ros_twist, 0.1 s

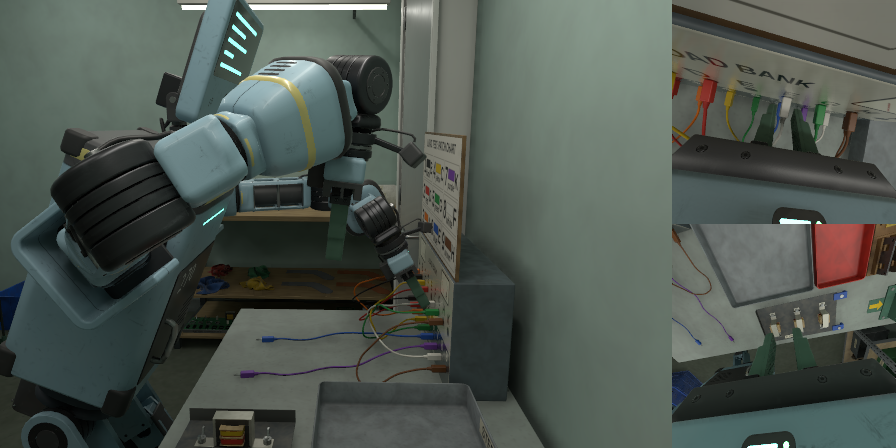R 396 -344 349, -12 1 -99, -1 -100 0, 25. L 585 58 136, 51 -2 -86, -2 -100 1, 22. Base. Camera 399 -988 508, 0 98 -19, 100 0 0

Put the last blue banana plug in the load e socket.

right_twist: {linear: {x: 0.000, y: 0.000, z: 0.000}, angular: {x: 0.00, y: 0.00, z: 0.00}}
right_gripper: {position: 0.025}
left_twist: {linear: {x: -0.091, y: 0.006, z: 0.091}, angular: {x: -0.04, y: -0.01, z: -0.09}}
left_gripper: {position: 0.025}
cmd_vel: {linear: {x: 0.000, y: 0.000}, angular: {z: 0.00}}
